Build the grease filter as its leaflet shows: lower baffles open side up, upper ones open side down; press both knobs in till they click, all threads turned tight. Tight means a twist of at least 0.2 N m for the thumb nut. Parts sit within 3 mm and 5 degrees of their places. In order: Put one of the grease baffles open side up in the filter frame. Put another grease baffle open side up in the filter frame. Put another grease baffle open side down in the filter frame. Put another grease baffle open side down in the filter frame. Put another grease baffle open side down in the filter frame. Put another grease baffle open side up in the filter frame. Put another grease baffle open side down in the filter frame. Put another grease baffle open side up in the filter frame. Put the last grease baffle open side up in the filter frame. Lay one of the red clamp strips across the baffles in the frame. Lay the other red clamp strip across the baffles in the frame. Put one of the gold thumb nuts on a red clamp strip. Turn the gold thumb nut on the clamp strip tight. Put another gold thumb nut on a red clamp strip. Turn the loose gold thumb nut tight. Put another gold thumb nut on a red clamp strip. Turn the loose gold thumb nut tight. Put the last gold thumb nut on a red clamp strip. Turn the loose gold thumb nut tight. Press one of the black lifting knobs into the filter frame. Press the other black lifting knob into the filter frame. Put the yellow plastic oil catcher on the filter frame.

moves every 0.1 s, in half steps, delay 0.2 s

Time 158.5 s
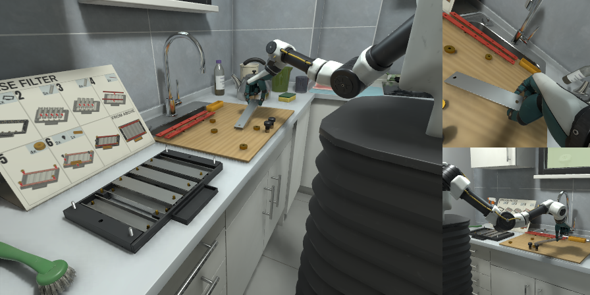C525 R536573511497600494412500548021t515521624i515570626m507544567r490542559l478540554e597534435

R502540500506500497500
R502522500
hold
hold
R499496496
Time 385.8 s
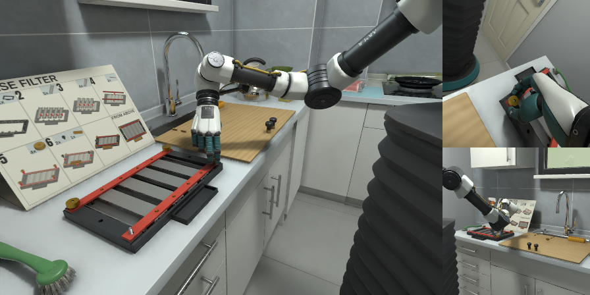C525 R495580404500600499499499400027t514526624i524568626m507568625r490540566l479539559e571538423

R501496496500504500500t501504501i500493500m500495500
R501496496500510500500
R502496498500528500500t500505500i500493500m500495500
R502498500500550500500t500506500i499498500m500494500
R504498501500576500500t500503499i499496499m500499499
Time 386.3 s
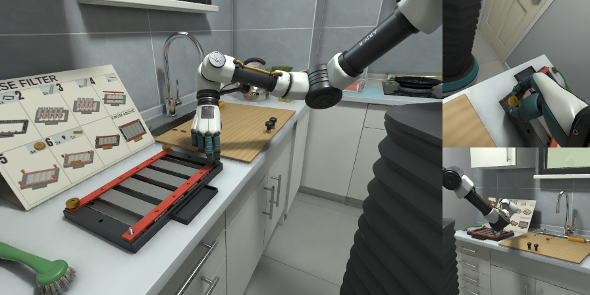C525 R495580404500600499495499400020t515529625i524564626m507564626r490540566l479539559e571538423

R504498501502594500500t502510497i498493497m499495497r500501499l500500499
R504498501502602500500t502517494i498489496m499492496r500500497l500500497
R502498498500602500500t503520493i498487495m499489495l501500497
R500496498500602502500i498486496r500500497
R500496498500606502500m500489496r500500497l501501498
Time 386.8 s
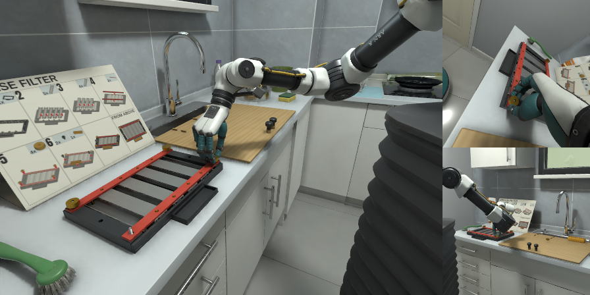C525 R496580404501600500434501425017t514532624i524563626m506564625r490540564l478539557e587535433

R500496498502610502500l501500498
R500496498502612500500r500500497l500500498
R500496498502614500500r500500497l500500498
R500496498502618500500
R500496498502622500500m499491496r500501498l500501498
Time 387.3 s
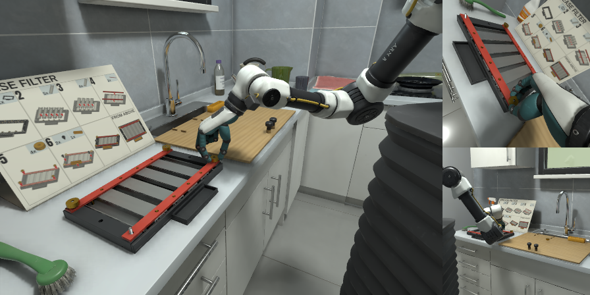C525 R496580404500600499400500503016t515532624i525562626m506563625r490540560l479540554e597549419

R500496498502624498500
R500496498502626498500
R500496498502626498500r500501499l500501499
R500496498502626498500t502514496i498491497m500494498
R500496498502598498500r499501499l500501499
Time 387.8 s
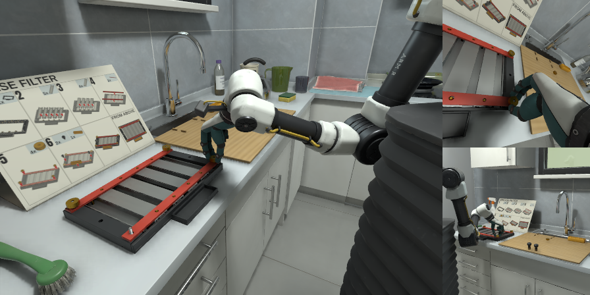C525 R496580403500600499449500586016t515531624i525562626m506562625r490541558l479541552e586560383

R502494498502552498500t502516495i498490496m500493497r499501499
Rt503518494i497489496m500492496
Rt503514495i498491497m500494497r500501499
Rt502514496m500494498r500501499
R502496498t501511497i499493498m500496498
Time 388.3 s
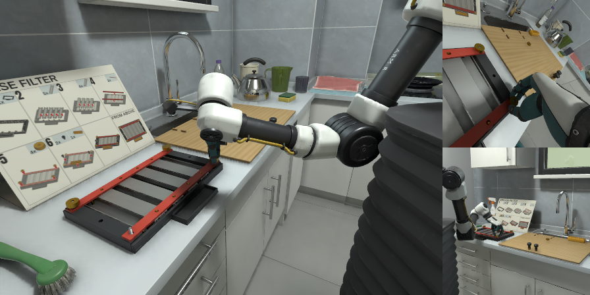C525 R495580403500600500502500600016t515531624i524562626m506562625r490542556l478542551e571556374

R502496498500496500500t500503500i499498500m500499500r500499500
R502496498500490500500t500499500i500501500m500501500
R502496498500470500500t500497500i500503500m500503500
R502498498500446500500t500495500i500505500m500505500
R502498500500414502500i500504500
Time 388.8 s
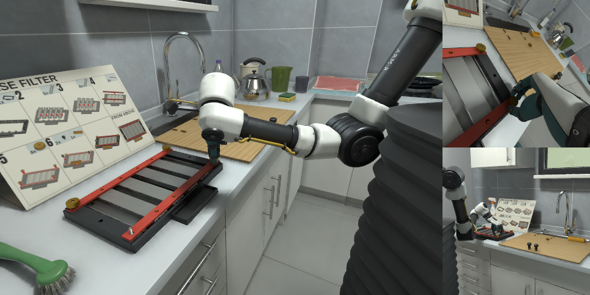C525 R495580403501600500497500600020t515529625i525564626m506564625r490542556l478542551e572556374

R504496501500390502500t500498500m500502500r500500502l500499501
R504496501500378502500r500501504l500498504
R502496500500374500500i499500500r500499505l501497504
R502496500500376500500i499500499l501499505
R500496498500378502500r500497504
